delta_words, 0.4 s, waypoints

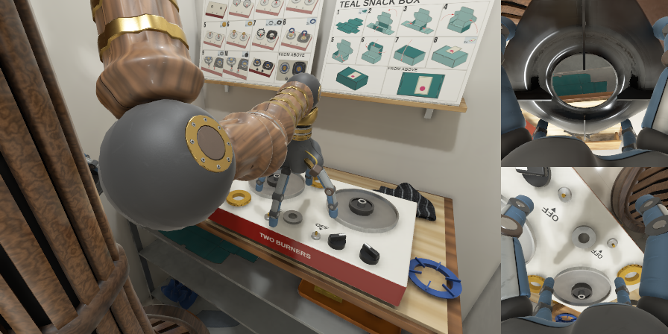R 112 398 567, 0 100 0, -83 0 56, 195, tips 0 -110 179, 110 0 179, 0 109 179, -110 0 179. L -561 417 665, 12 98 13, -99 12 -5, 195, tips 0 126 167, 127 0 167, 0 -127 167, -127 0 167. Base. Camera 1362, -1 47 88, 100 1 0

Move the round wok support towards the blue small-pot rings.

R left 9 up 1 away 13 tipaway 1 cw 1 close 21t500514500i488500500m500487500r512500500 L up 1 tipaway 0t494459511i433498513m501565513r563500512
